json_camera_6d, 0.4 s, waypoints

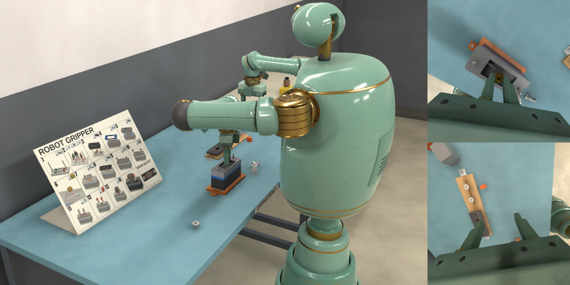R 162 -136 1909, 2 91 42, 86 20 -47, 66. L 50 65 1670, 1 91 42, 13 -41 90, 18. Base. Camera 845, -2 -91 -41
{"right": {"position": [0.162, -0.136, 1.909], "rotation": [0.507, -0.372, 0.778, 0.862, 0.200, -0.467], "gripper": 0.066}, "left": {"position": [0.050, 0.065, 1.670], "rotation": [-0.991, -0.045, 0.125, 0.133, -0.413, 0.901], "gripper": 0.018}, "base": [0.000, 0.000, 0.000]}

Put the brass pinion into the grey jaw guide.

{"right": {"position": [0.161, -0.136, 1.910], "rotation": [0.507, -0.372, 0.778, 0.862, 0.199, -0.467], "gripper": 0.066}, "left": {"position": [0.050, 0.074, 1.673], "rotation": [-0.991, -0.043, 0.127, 0.133, -0.411, 0.902], "gripper": 0.008}, "base": [0.000, 0.000, 0.000]}
